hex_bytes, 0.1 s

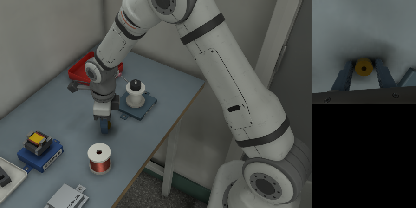R -115 807 729, 1 100 0, 2 0 100, 40. Base. Camera 821, 4 70 72, 100 -5 0

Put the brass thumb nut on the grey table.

800800800800800800952800800800
